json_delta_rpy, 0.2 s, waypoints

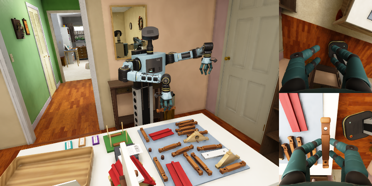R 519 -212 134, 0 0 -100, -96 27 0, 13, tips 19 -14 129, 19 15 131, -19 15 131, -19 -14 130. L 465 296 302, 0 0 -100, 0 -100 0, 27, tips 19 22 131, 19 -22 131, -19 -22 131, -19 22 131. Base. Camera 1331 -939 674, -79 49 -36, 55 84 -5

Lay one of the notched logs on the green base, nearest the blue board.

{"right": {"position": {"x": -1.0, "y": 0.0, "z": 0.6}, "grip": 0.00, "thumb": {"thumb_x": 0.0, "thumb_y": 28.7, "thumb_z": -17.7}, "index": {"index_x": 0.0, "index_y": -44.1, "index_z": -34.4}, "middle": {"middle_x": 0.0, "middle_y": -43.9, "middle_z": -34.4}, "ring": {"ring_x": 0.0, "ring_y": 42.7, "ring_z": -33.0}}, "left": {"position": {"x": -1.3, "y": 0.0, "z": 0.6}, "thumb": {"thumb_x": 0.0, "thumb_y": 0.2, "thumb_z": 0.1}, "index": {"index_x": 0.0, "index_y": 0.0, "index_z": -0.5}, "middle": {"middle_x": 0.0, "middle_y": -0.4, "middle_z": -0.3}, "ring": {"ring_x": 0.0, "ring_y": 0.4, "ring_z": -0.3}}, "base": {"forward": 3.1, "left": 0.0, "turn_left": 0.0}}
